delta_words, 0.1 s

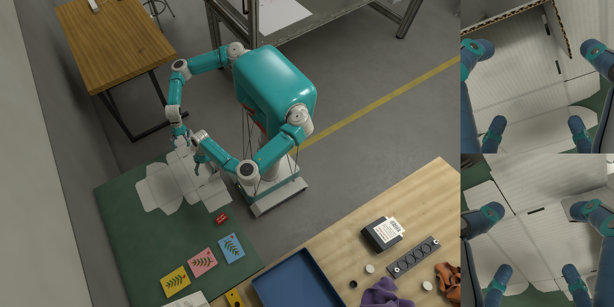R -387 1281 862, -1 98 -18, 79 -10 -61, 80, tips 0 -46 123, 46 0 123, 0 47 123, -47 0 123. L -251 1281 696, -6 99 -14, 82 -3 -58, 100, tips 0 57 123, 57 0 123, 0 -56 123, -57 0 123. Base. Camera 1396, -8 86 51, 100 9 0

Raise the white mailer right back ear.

R left 26 down 2 near 5 tipnear 2 cw 7 tipright 6 open 1t500500500i500500500m500501500r499500501 L left 11 down 1 away 7 tipaway 2 ccw 17 tipleft 1 open 1t500500500i501500500m500500500r500500500 B500500500
